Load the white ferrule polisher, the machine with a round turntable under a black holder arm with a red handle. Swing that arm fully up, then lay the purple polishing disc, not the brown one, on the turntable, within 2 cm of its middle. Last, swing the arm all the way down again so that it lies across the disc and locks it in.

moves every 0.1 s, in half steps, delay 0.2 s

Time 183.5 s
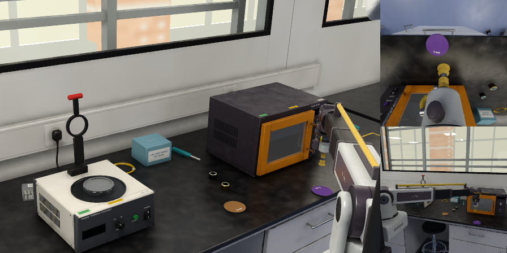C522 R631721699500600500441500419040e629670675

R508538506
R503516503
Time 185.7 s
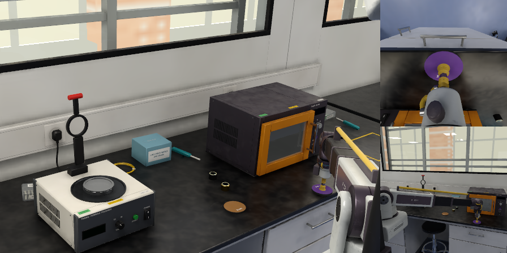C522 R635741701500600500441500420000e631688676

R500446500
R500464500
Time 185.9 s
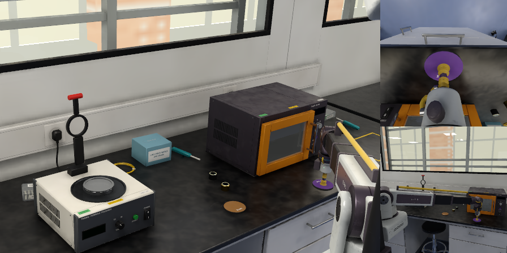C522 R635735700500600500441500420000e631683676

R500480500
hold
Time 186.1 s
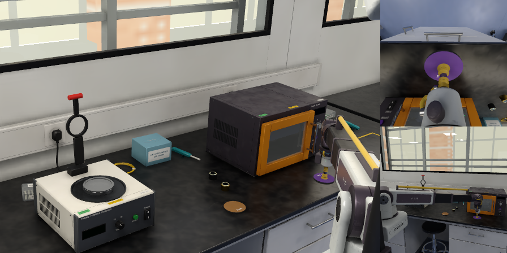C522 R635729700500600500441500420000e631677676

hold
hold
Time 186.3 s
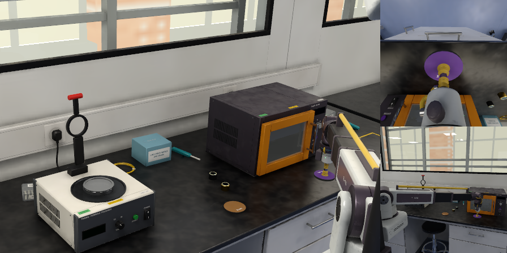C522 R635727700500600500441500420000e631675676

R490482497
R478460493
R464430487
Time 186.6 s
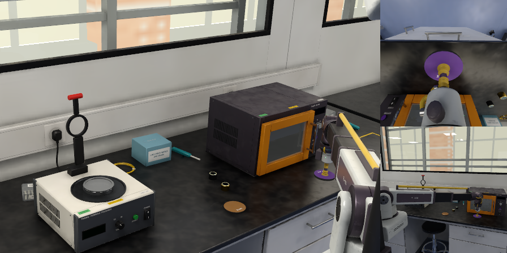C522 R635727700500600500441500420000e631675676

R454412482
R441404476
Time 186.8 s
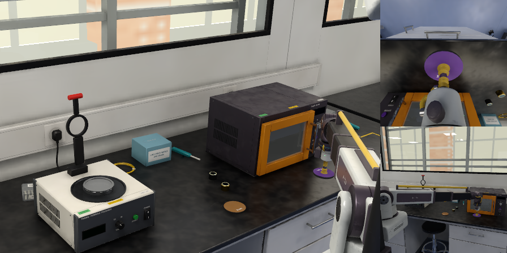C522 R633723700500600500441500420000e629672675

R431408471
R419420469
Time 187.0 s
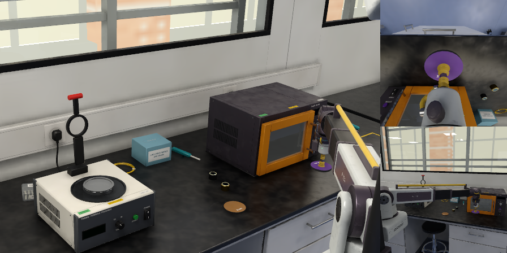C522 R628715698500600500440500420000e626665674

R408436466
R398454461
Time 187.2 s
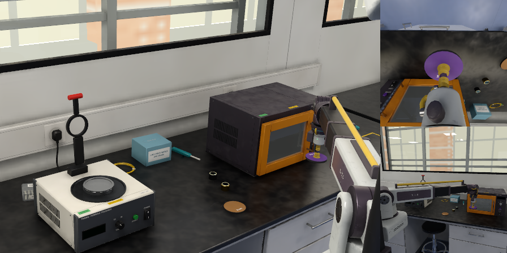C522 R622705696501600500440500420000e620657671

R390470458
R388486456
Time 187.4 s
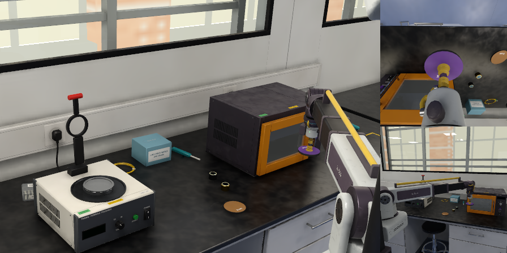C522 R610697692501600500440500420000e607649665

R388496458
R388498456
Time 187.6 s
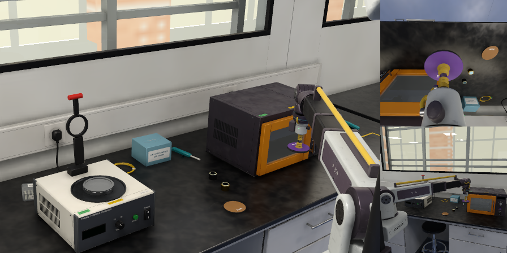C522 R602695688501600500441500420000e603648663

R388500456
R388500456
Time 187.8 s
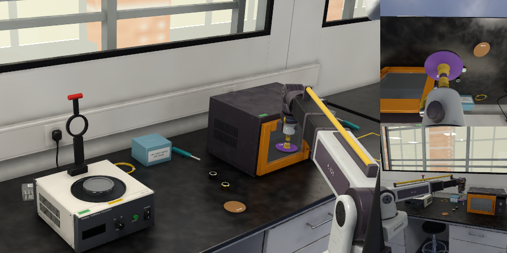C522 R591695684501600500441500420000e593648659

R388500456
R386498457
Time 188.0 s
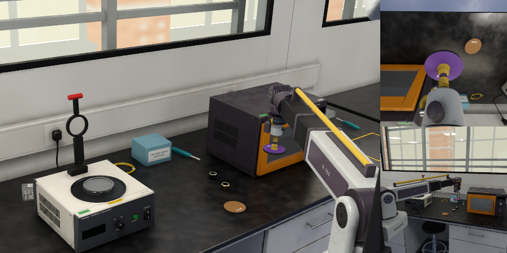C522 R579695680501600500441500420000e583648655

R386498457
R388500456
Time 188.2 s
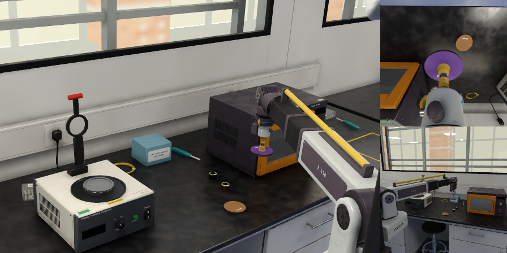C522 R568695676501600500440500420000e574648651

R387500454
R388500456
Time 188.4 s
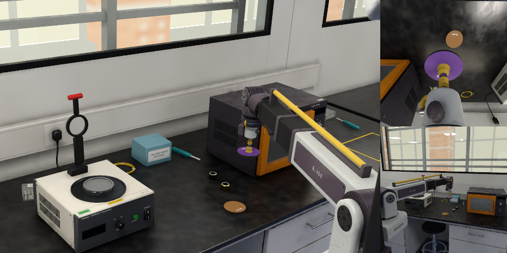C522 R557695671501600500440500420000e564648648

R388500458
R386500457
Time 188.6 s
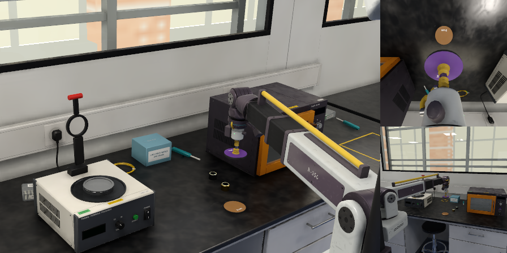C522 R545695667501600500441500420000e554648644

R385498455
R388498456
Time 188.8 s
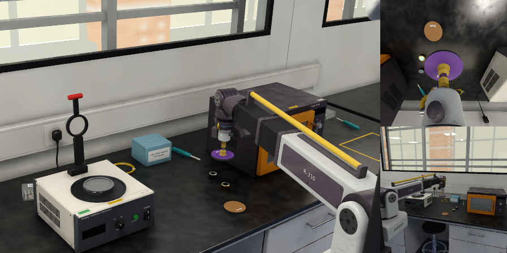C522 R531695662501600500440500420000e540648638

R388500458
R388500456
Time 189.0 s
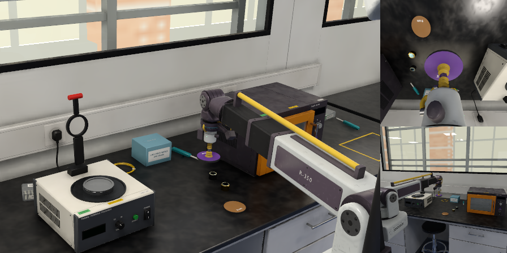C522 R522695658501600500440500420000e535648637

R388500456
R388498456
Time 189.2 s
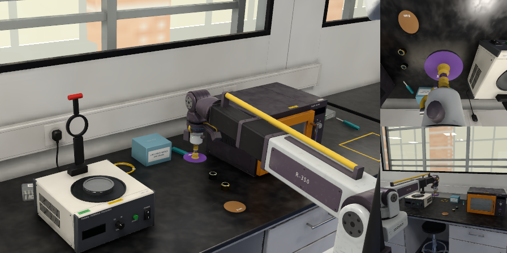C522 R511695654501600500440500420000e525648633

R386500457
R386500457
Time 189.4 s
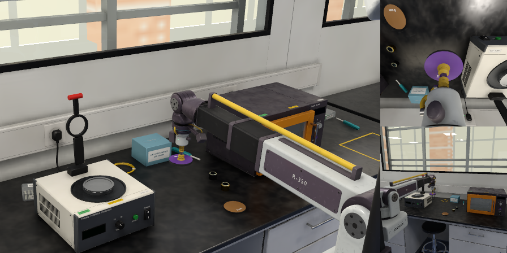C522 R500695650501600500440500420000e515648630

R386500457
R386498457
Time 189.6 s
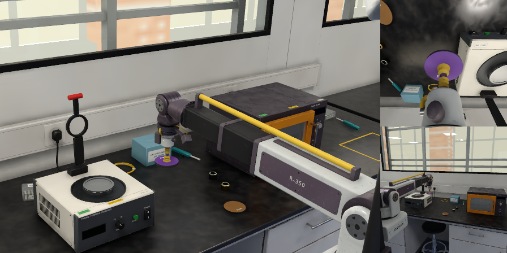C522 R489695646501600500440500420000e505648627

R388500456
R388500456
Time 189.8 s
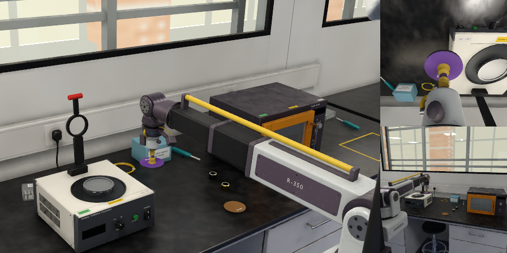C522 R477695641501600500440500420000e495648624

R388502456
R393516459
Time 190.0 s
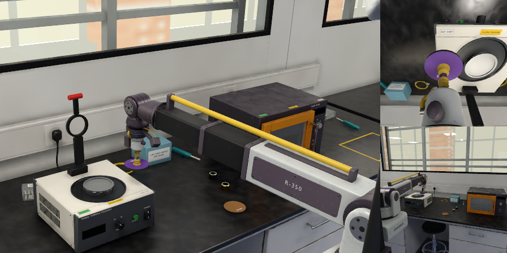C522 R466695637501600500440500420000e484647620

R407536464
R439552477
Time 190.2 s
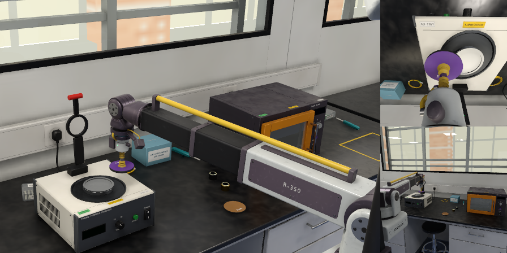C522 R455695633501600500441500420000e474648617

R468556488
R490546497
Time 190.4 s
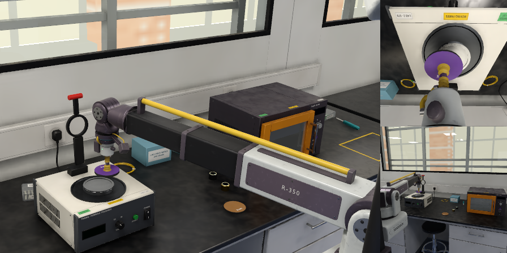C522 R445698629501600500440500420000e465650614

R497532499
R500516500
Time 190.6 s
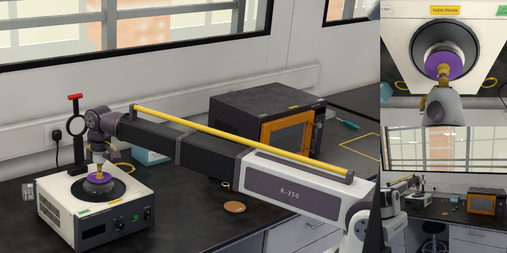C522 R441704628501600500441500420000e461655613

hold
hold
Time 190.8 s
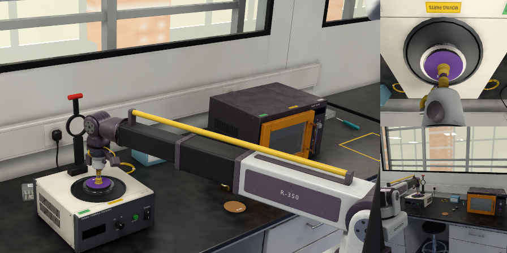C522 R441707628500600500440500420000e461659613

R502504499500500500530
R502498499
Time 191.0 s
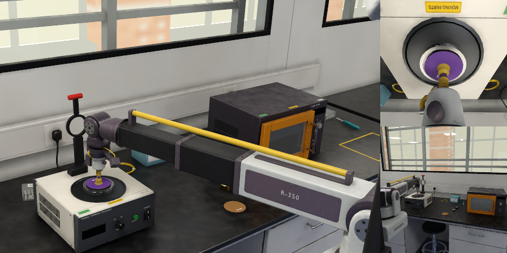C522 R441707628500600500440500420000e461659613

R502486499
R501470502
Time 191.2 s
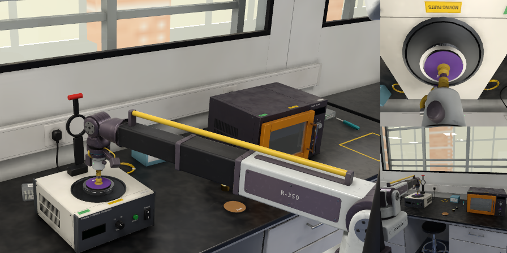C522 R441707628500600500440500420000e461659613

R499442503
R496420506
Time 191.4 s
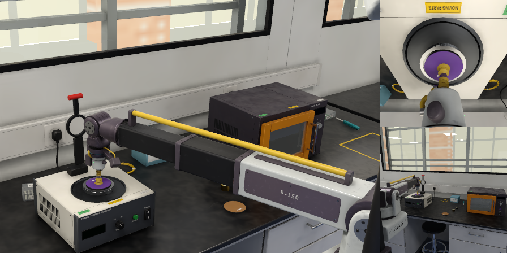C522 R441706627500600500440500420040e461656613

R491402511
R489394518
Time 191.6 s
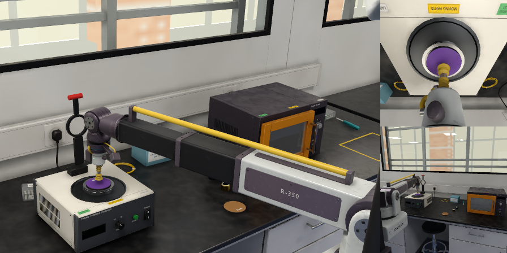C522 R440700628500600500440500420040e461650613

R486392526
R483392529
